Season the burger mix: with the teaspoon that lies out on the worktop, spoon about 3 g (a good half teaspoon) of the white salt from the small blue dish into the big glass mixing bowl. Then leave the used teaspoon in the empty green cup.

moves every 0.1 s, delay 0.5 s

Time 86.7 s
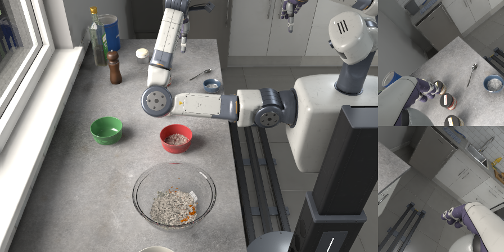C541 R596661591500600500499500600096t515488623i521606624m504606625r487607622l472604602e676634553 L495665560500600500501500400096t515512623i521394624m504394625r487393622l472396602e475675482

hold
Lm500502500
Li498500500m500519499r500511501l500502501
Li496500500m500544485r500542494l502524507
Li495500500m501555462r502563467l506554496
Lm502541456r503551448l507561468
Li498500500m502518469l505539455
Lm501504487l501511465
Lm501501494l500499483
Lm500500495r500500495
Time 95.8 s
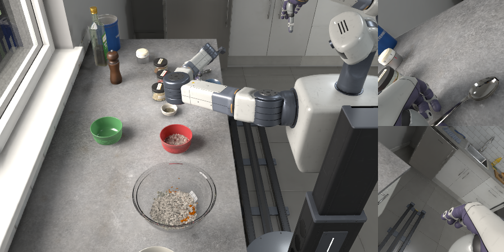C541 R596661591500600500499500600096t515488623i521606624m504606625r487607622l472604602e676634553 L507748623498600503560503420009t517470606i518436608m506457574r490460566l479461560e490692525

Lt500504500i500505500
hold
Li500504500
Lt500498500i500501500l500500499
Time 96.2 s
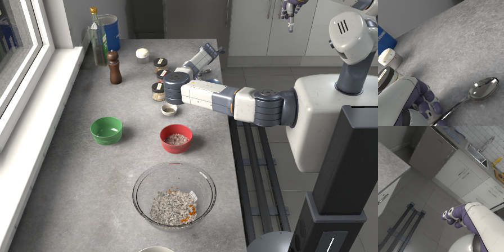C541 R596661591500600500499500600096t515488623i521606624m504606625r487607622l472604602e676634553 L506748623498600503560503420001t517466606i518442608m506457574r490460566l479461560e490692525

Lt501495499i501503498m500500498r500500498l500500498
Lt501492497i501505496m500500497r500500497l501500497
L500501500t501493497i501506497m500500497r500500497
L500498500m500500497r500500497l501499497
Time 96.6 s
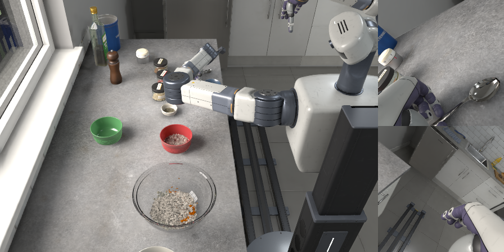C541 R596661591500600500499500600096t515488623i521606624m504606625r487607622l472604602e676634553 L506748623498600503560503420002t517468606i519446607m506457574r490460566l479461560e490692525

L500494500t500497500i500504500m500500497r500500497
L500491500t500499500i500502499m500500497r500500497l500500498
L500485500m500500497r500499498l500499498
L500480500t500496499i500503499
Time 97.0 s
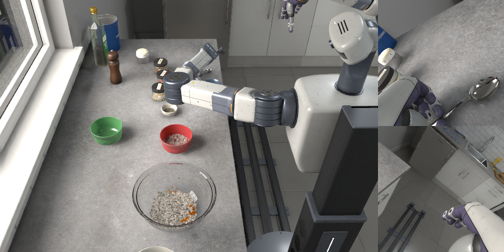C541 R596661591500600500499500600096t515488623i521606624m504606625r487607622l472604602e676634553 L507748623498600503560503420000t518465605i519447606m506457572r490460564l479461558e490692525

L500475500m500499500
L500472500m500500501l500500501e499489501
L500468500t501495498i501503499e499487501
L500463500e499485501
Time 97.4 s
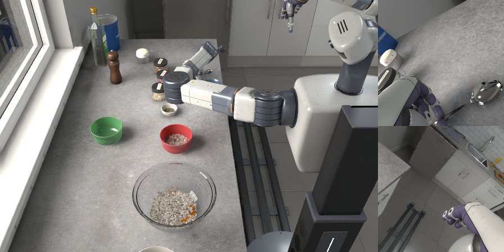C541 R596661592500600500499500600096t515488623i521606624m504606625r487607622l472604602e676634553 L507745623498600502560503420000t518465606i519448607m507457568r490460561l479460555e489692525

L500461500
L500464500i500504498
L500474500
hold
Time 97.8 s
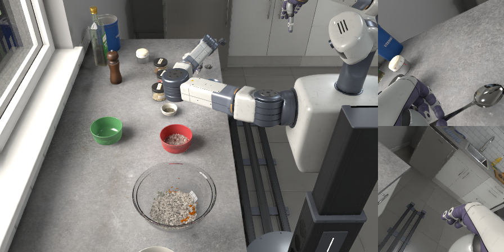C541 R596661591500600500499500600096t515488623i521606624m504606625r487607622l472604602e676634553 L506736623498600502560503420000t517464607i519449607m507456568r490459560l479459554e489689525

L500497500
hold
hold
B501500502
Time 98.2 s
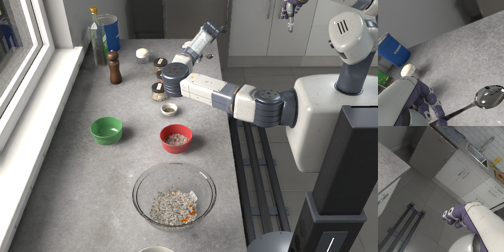C541 R596661591500600500499500600096t515488623i521606624m504606625r487607622l472604602e676634553 L506721623498600502560503420000t517464607i519449607m507457568r490459560l478459555e489684526

B503500507
B507500515
B511500524
B515500532
B519499539
B522498546
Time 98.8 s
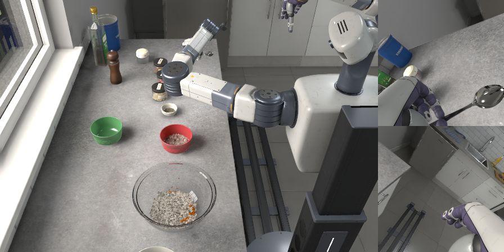C541 R596661592500600500499500600096t515488623i521606624m504606625r487607622l472604602e676634553 L506720623498600502560503420000t517464607i519449607m507457568r490459560l478459555e489683526

B526497553
L500500501 B530496559
B534494565
B536492570
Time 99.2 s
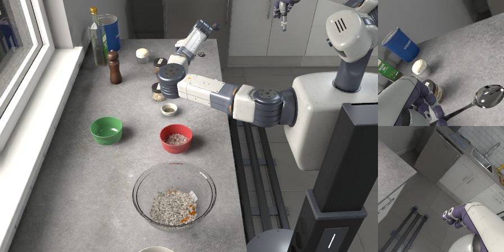C541 R588661594500600500492500600096t515488623i521606624m504606625r487607622l472604602e670634561 L496719620498600502565503424000t517464607i519449607m507457568r490459560l478459555e485683522

B539489575
B541486578
B542483581
B543480583
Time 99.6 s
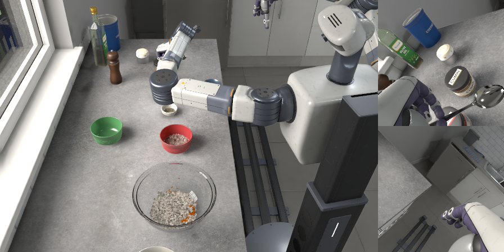C541 R569661599500600500477500597096t515488623i521606624m504606625r487607622l472604602e655634579 L474719610498600502576503435000t517464607i519449607m507457568r490459560l478459555e478683512

B542477585
B541474586
B539472585
B537470583
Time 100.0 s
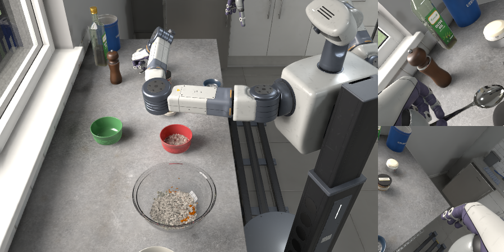C541 R543661603500600500457500590096t515488623i521606624m504606625r487607622l472604602e632634602 L449720594497600501588503453000t517464607i519449607m507457568r490459560l478459555e474683498

B534469581
B530468580
B526468576
Lt501495497i501503499 B523469572
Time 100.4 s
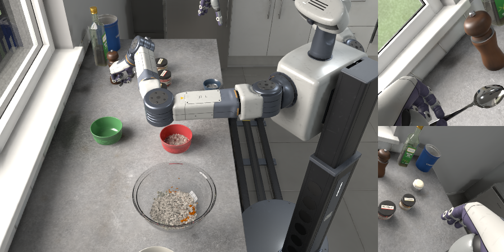C541 R519661602500600500436500577096t515488623i521606624m504606625r487607622l472604602e605634623 L429720569497600501597503476000t517464607i519449608m507457568r490459560l478459555e478683483

B520470566
B516472561
B513475555
B510479548
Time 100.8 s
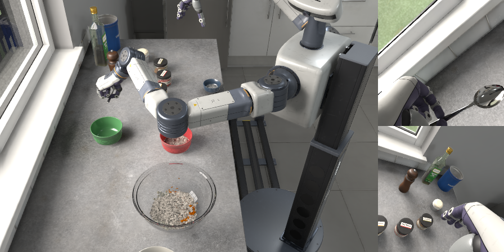C541 R500661596500600500419500559096t515488623i521606624m504606625r487607622l472604602e579634637 L421720543497600500600503500000t517464607i519449608m507457568r490459560l478459555e489683470

B508482542
B506485534
B504488527
B502491519
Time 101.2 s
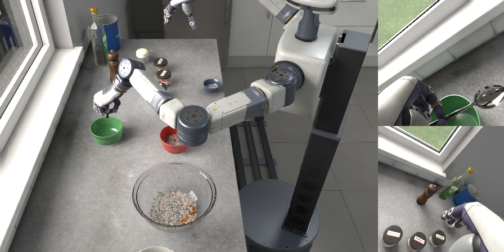C541 R491661587500600500409500541096t515488623i521606624m504606625r487607622l472604602e559634643 L424720519497600499598503521000t517464607i520449608m507456568r490459560l478459555e505683462

B501495510
hold
hold
hold
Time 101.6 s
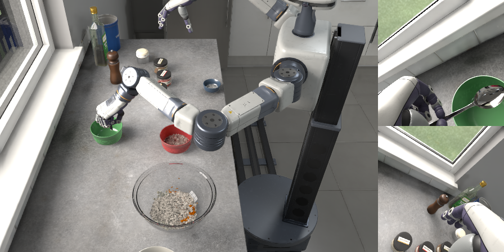C541 R487661579500600500404500530096t515488623i521606624m504606625r487607622l472604602e548634644 L429720503497600499594503533000t517464607i520449608m507456568r490459560l478459555e517683457

hold
hold
R504503503498499500500 L505499505500502500500
R507508506496497500500 L510499511500505499500
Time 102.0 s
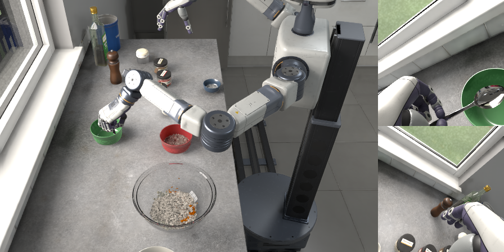C541 R487661577500600500403500526096t515488623i521606624m504606625r487607622l472604602e545634644 L432719499497600499593503536000t517464607i520449608m507456568r490459560l478459555e521683456

R513516511493494500500 L519499520499509498500
R519522516490492499500 L526497529498512497500
R525529521487490499500 L534496538498515497500
R529533524484488499500 L539496543498518496500
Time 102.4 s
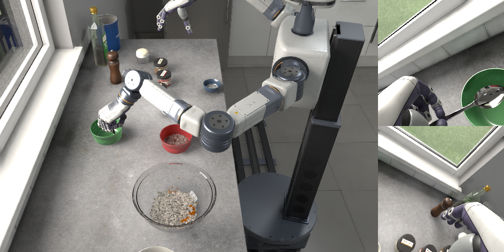C541 R487661577500600500403500526096t515488623i521606624m504606625r487607622l472604602e545634644 L432720499497600499593503536000t517464607i520449608m507456568r490459560l478459555e520683456

R531536525483487499500 L542497546499520496500e499496501
R531536524483487499500 L542497546498520496500
R531537524484487498500 L542496546498519496500
R531537524483487498500 L542497546498519495500
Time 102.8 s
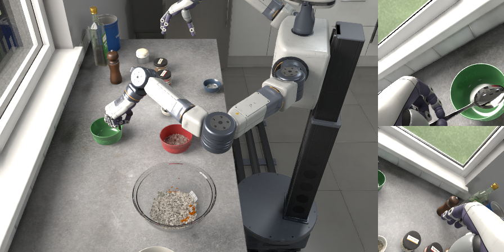C541 R491666580500600492402502519096t515488623i521606624m504606625r487607622l472604602e546639654 L438719506499600498596501526000t517464607i520449608m507456568r490459560l478459555e521683455

R530537524483487499500 L541496546499519495500
R530537524483487499500 L541497546499520495500
R530537524484487499500 L542496546498520496500e485494520
R529537523484488499500 L542497545498519496500
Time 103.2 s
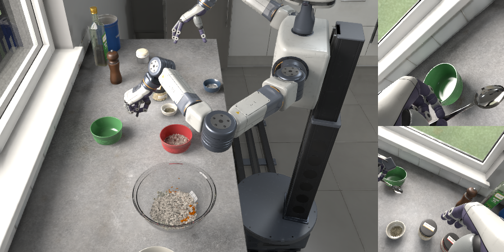C541 R503679588504596471400505502096t515488623i521606624m504606625r487607622l472604602e554656677 L454718523503600495600497502000t517464607i520449608m507456568r490459560l478459555e521682455

R525539520486489499500 L541497544498519496500
R520540516488491499500 L538500541498518495500
R512539510492494499500 L532502535499515496500
R506534505495496499500 L523506527499511497500
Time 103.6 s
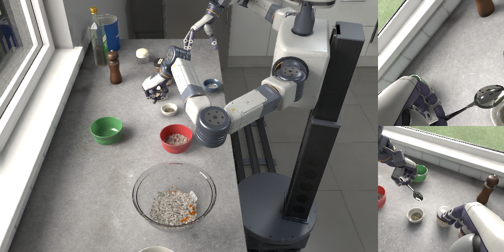C541 R515693597512587452401505483096t515488623i521606624m504606625r487607622l472604602e571676695 L470716541507599491597491476000t517464607i520449608m507456568r490459560l478459555e517682461

R502525501 L514507516500507498500
R500517499 L508507508
R499509499
L501502501
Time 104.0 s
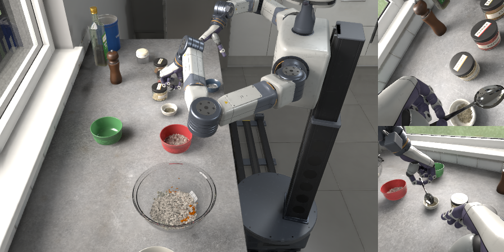C541 R526708604521576438405501468096t515488623i521606624m504606625r487607622l472604602e592689703 L487715558509599486587486452000t517464607i520449608m507456568r490459560l478459555e510680471

R500501500
hold
hold
R499505498 L500500499500501500500
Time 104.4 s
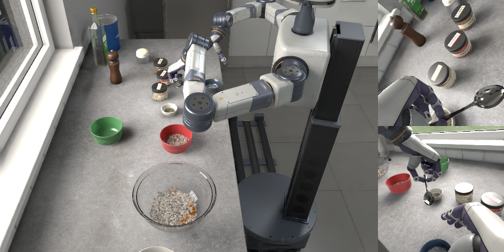C541 R527718605524573436406500465096t515488623i521606624m504606625r487607622l472604602e597693703 L494718565510598484581483443000t517464607i520449608m507456568r490459560l478459555e507681477

R498511495e495501499
R497520491
R496526489
R497528490
R499526492
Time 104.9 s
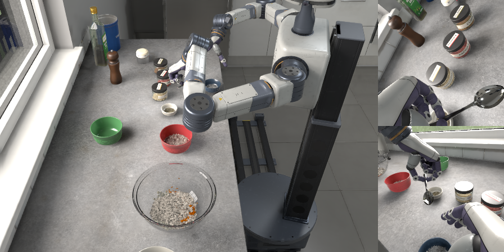C541 R527720605524573436406500465096t515488623i521606624m504606625r487607622l472604602e597694703 L494718566510598484581483443000t517464607i520449608m507456568r490459560l478459555e507682477

R501523495
R501520496
R501515497
R501510498
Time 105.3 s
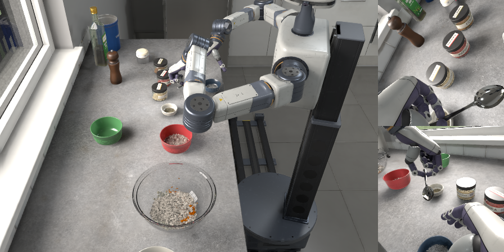C541 R526726602524573436406500465096t515488623i521606624m504606625r487607622l472604602e594696702 L494718565510598484580483443000t517464607i520449608m507456568r490459560l478459555e507682477

R500505499
R500502500
hold
Rt500505501i500495501m500495500r500495500l500497502
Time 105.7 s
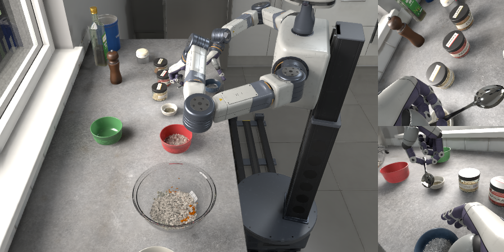C541 R526736600524573436406500465096t515488623i521606624m504606625r487607622l472604602e593700701 L494718565510598484580483443000t517464607i520449608m507456568r490459560l478459555e507682477

hold
Ri500493501m500495500r500495500l500497502
Rt500506500i500494500m500495500r500495500l500496502
Rt500506500i500495500m500495500r500495500
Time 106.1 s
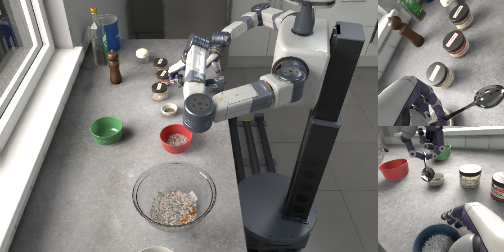C541 R526738599524573436406500465096t515488623i521606624m504606625r487607622l472604602e593701700 L494718565510598484580483443000t517464607i520449608m507456568r490459560l478459555e507682477

Rt500506500i500496500m500495500r500495500l500497501
Rt500506500i500495500m500495500r500495500l500499501
Rt500506500m500495500r500495500
Rt500506500i500496500m500495500r500495500l501491504
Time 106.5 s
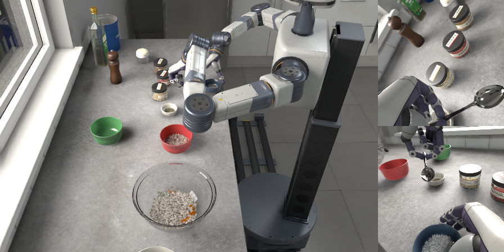C541 R526738599524573436406500465091t515493624i521599626m504601625r488601622l472601604e593701700 L494718565510598484580483443000t517464607i520449608m507456568r490459560l478459555e507682477

Rt500501500i500501500m500495500r500495500l500499501
Rm500495500r500495500l500498501
Rt500505500i500498500m500499500r500495500l500495501
Rt500515500i500493500m500498500
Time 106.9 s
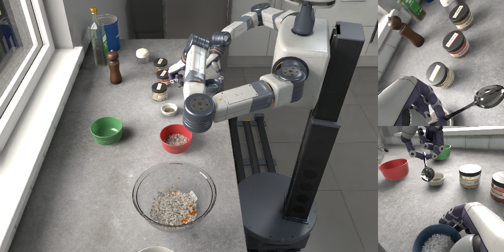C541 R526738599524573436406500465077t515501624i521592625m504594625r488594622l472598606e593701700 L494718565510598484580483443000t517464607i520449608m507456568r490459560l478459555e507682477

Rt501524499i500488500m500496500
Rt501524499i500488501m500494500
Rt501523498i499487500m500492499r500497500l500499500
Ri499486500m500491499
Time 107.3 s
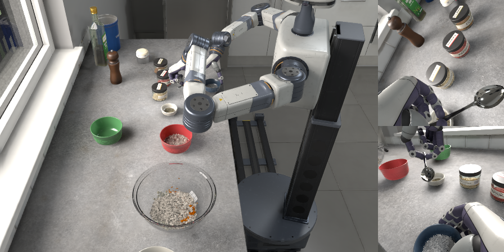C541 R526738599524573436406500465074t515502624i521592625m504590625r488588622l472594608e593701700 L494718565510598484580483443000t517464607i520449608m507456568r490459560l478459555e507682477

Ri499485500
Rr500497500
hold
hold
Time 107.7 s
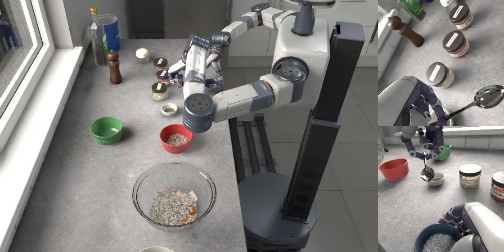C541 R526738599524573436406500465070t515506624i521591625m504591625r488587622l472588609e593701700 L494718565510598484580483443000t517464607i520449608m507456568r490459560l478459555e507682477

hold
hold
hold
R500497500
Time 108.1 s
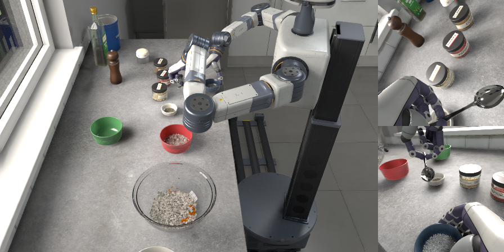C541 R526738599524573436406500465069t515506624i521591625m504590625r487586622l472587609e593701700 L494718565510598484580483443000t517464607i520449608m507456568r490459560l478459555e507682477

R500494500
R500490500502500498500
R500488500503500496500
R499487499505500491500
R498488499507500487500
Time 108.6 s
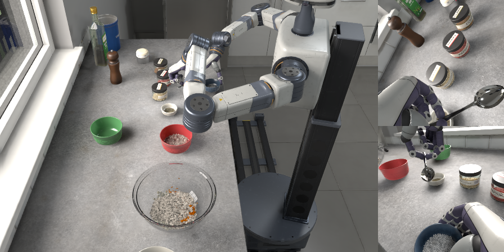C541 R526738599524573436406500465070t515506624i521591625m504590625r487586622l472587609e593701700 L494718565510598484580483443000t517464607i520449608m507456568r490459560l478459555e507682477

R497489498509500484500
R497491499509500483500
R498491498509500482500
R498491499510500482500
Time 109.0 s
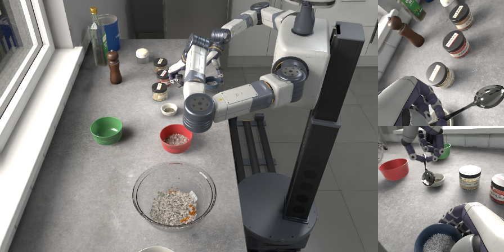C541 R526735599527574438406504465070t515506624i521591625m504590625r487585622l472587609e591700700 L494718565510598484580483443000t517464607i520449608m507456568r490459560l478459555e507682477

R498491499510500482500e469486486
R498491499510500482500e471486486
R498492499509500483500e473487485 L501501502
R498495499509500483500e475490485 L503502503
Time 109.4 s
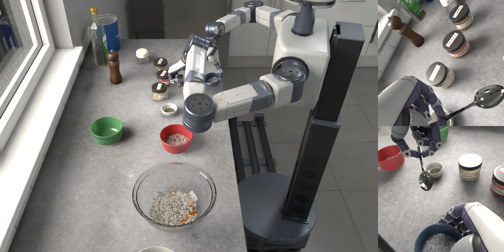C541 R526731599543573446410528467070t515506624i521591625m504590625r487585622l472587609e582696698 L494718565510598484580483443000t517464607i520449608m507456568r490459560l478459555e507682477

R498497499509500484500e476492484 L506503506501500501500
R498498499509499484500 L508505508
R498497499508499484500 L510506510501499501500
R499498499508500484500 L512507512501500501500
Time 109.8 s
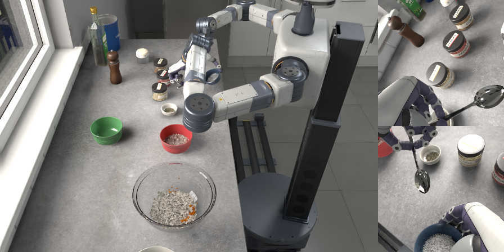C541 R526727599560566455420553473070t515506624i521591625m504590625r487585622l472587609e571692693 L494718565510598484580483443000t517464607i520449608m507456568r490459560l478459555e507682477

R499498499508500484500 L513508513501500501500
R499499500509500484500 L513508513501500501500
R499499499508500485500 L511507511501500501500e496501510
R499499499508500486500e485496484 L510506509501500501500
